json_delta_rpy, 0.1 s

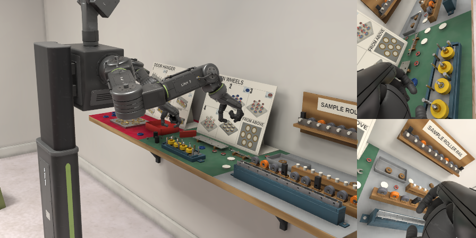R 332 -537 220, 0 0 -100, 91 -42 0, 12, tips 14 22 91, 14 57 92, 6 36 62, -8 34 55, -18 33 50. L 355 -131 99, 0 0 -100, -71 70 0, 12, tips 14 -22 90, 15 -57 92, 6 -37 62, -9 -34 55, -18 -33 50. Base. Camera -665 -1636 640, 55 79 -27, 82 -57 1

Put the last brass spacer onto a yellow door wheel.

{"right": {"position": {"x": -0.6, "y": 1.3, "z": 0.9}}, "left": {"position": {"x": -0.6, "y": 1.2, "z": 0.4}}, "base": {"forward": -4.1, "left": 20.5, "turn_left": -1.5}}
